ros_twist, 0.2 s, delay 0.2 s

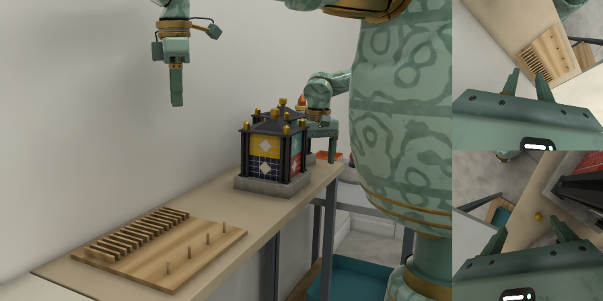R 483 -139 46, 0 0 -100, 30 95 0, 88. L 396 336 267, -1 0 -100, -93 36 1, 34. Base. Camera -383 701 379, 82 -51 -25, -53 -85 0

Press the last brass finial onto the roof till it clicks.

right_twist: {linear: {x: 0.002, y: -0.002, z: -0.062}, angular: {x: 0.00, y: 0.00, z: 0.00}}
right_gripper: {position: 0.088}
left_twist: {linear: {x: 0.000, y: 0.000, z: 0.000}, angular: {x: 0.00, y: 0.00, z: 0.00}}
left_gripper: {position: 0.034}
cmd_vel: {linear: {x: 0.000, y: 0.000}, angular: {z: 0.00}}
